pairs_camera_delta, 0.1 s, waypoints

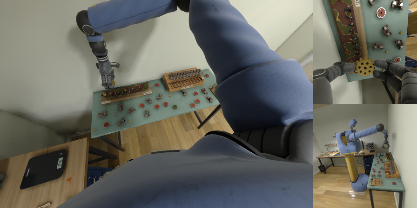R -319 -146 742, -7 61 79, 6 79 -61, 44, tips 0 -35 160, 15 32 160, -15 31 160. Base. Head -16 57. Camera 1532, 0 -54 -84

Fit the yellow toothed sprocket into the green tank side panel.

position x=-29 y=+5 z=+11 rotation rx=+1.8 ry=+2.3 rz=+1.2 grip=-14 thumb thumb_x=+0 thumb_y=+6 thumb_z=-2 index index_x=+0 index_y=-4 index_z=-1 middle middle_x=+0 middle_y=-3 middle_z=-2 | base forward=+0 left=+0 turn_left=+0.0 | head pan=+0.5 tilt=-0.6
